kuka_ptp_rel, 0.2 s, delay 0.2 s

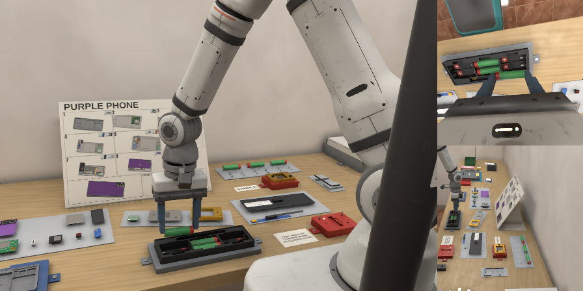R joints -40 27 127 0 26 -138, 374 264 873, 0 0 -100, 5 100 0, 64. Torso joints 502. Camera -317 445 1299, 89 -34 -32, -34 -94 5

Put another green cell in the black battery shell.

PTP_REL {A1 -0.28, A2 0.49, A3 -0.07, A4 -0.41, A5 -0.37, A6 0.40}
GRIP(55.0)
